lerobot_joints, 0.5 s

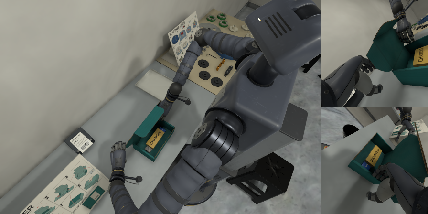R joints 69 26 -126 103 40 -27 15, 351 -36 95, 10 -15 -98, 1 99 -15, 51, tips 15 13 124, 21 78 124, 4 80 126, -12 81 122, -28 83 109. L joints 17 65 -71 78 19 45 27, 412 300 123, 38 -48 -79, -49 62 -61, 52, tips 15 -13 124, 21 -80 126, 4 -80 125, -13 -81 121, -27 -83 109. Torso joints 911. Base. Camera 125 469 1077, 24 -47 -85, -83 -55 6
{"right_j1.pos": 69.4, "right_j2.pos": 25.8, "right_j3.pos": -125.8, "right_j4.pos": 102.8, "right_j5.pos": 39.8, "right_j6.pos": -27.2, "right_j7.pos": 15.3, "right_grip.pos": 53, "right_thumb_x.pos": 14.6, "right_thumb_y.pos": 13.1, "right_thumb_z.pos": 124.1, "right_index_x.pos": 20.9, "right_index_y.pos": 77.6, "right_index_z.pos": 124.3, "right_middle_x.pos": 4.1, "right_middle_y.pos": 80.2, "right_middle_z.pos": 125.6, "right_ring_x.pos": -12.3, "right_ring_y.pos": 81.3, "right_ring_z.pos": 121.8, "right_little_x.pos": -28.0, "right_little_y.pos": 83.0, "right_little_z.pos": 108.9, "left_j1.pos": 16.7, "left_j2.pos": 64.6, "left_j3.pos": -70.7, "left_j4.pos": 78.2, "left_j5.pos": 19.5, "left_j6.pos": 44.7, "left_j7.pos": 27.3, "left_grip.pos": 54, "left_thumb_x.pos": 15.0, "left_thumb_y.pos": -13.3, "left_thumb_z.pos": 124.3, "left_index_x.pos": 20.7, "left_index_y.pos": -79.8, "left_index_z.pos": 125.6, "left_middle_x.pos": 3.7, "left_middle_y.pos": -80.5, "left_middle_z.pos": 125.4, "left_ring_x.pos": -12.8, "left_ring_y.pos": -81.2, "left_ring_z.pos": 121.4, "left_little_x.pos": -27.5, "left_little_y.pos": -82.6, "left_little_z.pos": 109.0, "t1.pos": 911.4, "forward.pos": 0.0, "left.pos": 0.0, "turn_left.pos": 0.0}

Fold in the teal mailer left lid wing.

{"right_j1.pos": 68.3, "right_j2.pos": 24.0, "right_j3.pos": -126.4, "right_j4.pos": 100.6, "right_j5.pos": 40.0, "right_j6.pos": -28.6, "right_j7.pos": 15.5, "right_grip.pos": 67, "right_thumb_x.pos": 14.6, "right_thumb_y.pos": 13.1, "right_thumb_z.pos": 124.1, "right_index_x.pos": 23.1, "right_index_y.pos": 103.9, "right_index_z.pos": 123.3, "right_middle_x.pos": 4.1, "right_middle_y.pos": 80.3, "right_middle_z.pos": 125.6, "right_ring_x.pos": -12.4, "right_ring_y.pos": 81.1, "right_ring_z.pos": 121.8, "right_little_x.pos": -28.0, "right_little_y.pos": 83.0, "right_little_z.pos": 108.8, "left_j1.pos": 12.1, "left_j2.pos": 66.3, "left_j3.pos": -70.9, "left_j4.pos": 80.3, "left_j5.pos": 19.3, "left_j6.pos": 48.0, "left_j7.pos": 23.4, "left_grip.pos": 54, "left_thumb_x.pos": 15.1, "left_thumb_y.pos": -13.0, "left_thumb_z.pos": 124.3, "left_index_x.pos": 20.7, "left_index_y.pos": -80.0, "left_index_z.pos": 125.6, "left_middle_x.pos": 3.8, "left_middle_y.pos": -80.7, "left_middle_z.pos": 125.5, "left_ring_x.pos": -12.9, "left_ring_y.pos": -81.4, "left_ring_z.pos": 121.3, "left_little_x.pos": -27.3, "left_little_y.pos": -83.2, "left_little_z.pos": 109.0, "t1.pos": 910.2, "forward.pos": 0.0, "left.pos": 0.0, "turn_left.pos": 0.0}
